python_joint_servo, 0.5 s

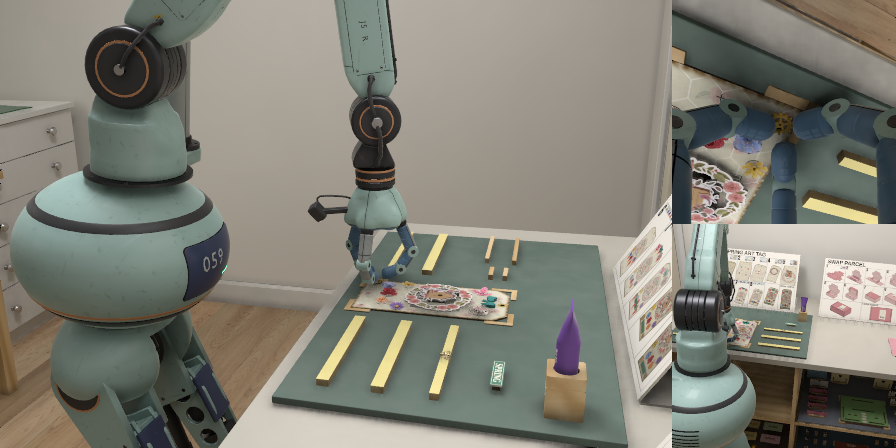R joints -9 35 132 -9 7 -66, 335 56 20, 1 0 -100, 10 99 0, 16, tips 0 -15 132, 14 8 132, -14 8 133. Torso joints 303. Base. Camera 588 -985 446, -28 91 -30, 96 28 -2
arm.servo_j([-0.157, 0.613, 2.307, -0.162, 0.116, -1.151])
arm.gripper.move(0.016)
arm.move_thumb(0.000, -0.015, 0.132)
arm.move_index(0.014, 0.008, 0.132)
arm.move_middle(-0.014, 0.008, 0.133)
torso.move(0.303)
base.move(0.000, 0.000, 0.000)

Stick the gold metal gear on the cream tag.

arm.servo_j([-0.165, 0.619, 2.305, -0.172, 0.113, -1.134])
arm.gripper.move(0.000)
arm.move_thumb(0.000, -0.008, 0.132)
arm.move_index(0.006, 0.004, 0.132)
arm.move_middle(-0.007, 0.003, 0.133)
